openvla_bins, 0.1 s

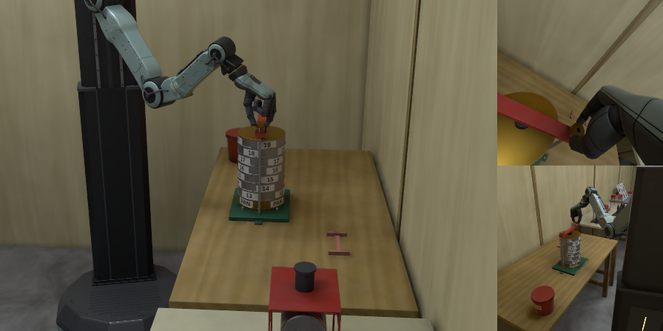R 39 -143 2202, -1 94 35, 97 9 -22, 13, tips 20 33 149, 21 77 150, 8 54 75, -14 51 68. Base. Camera 985, 0 -94 -35

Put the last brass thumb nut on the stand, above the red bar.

127 129 128 128 128 128 0 128 128 128 128 128 128 128 128 128 128 128 128 128 128 128
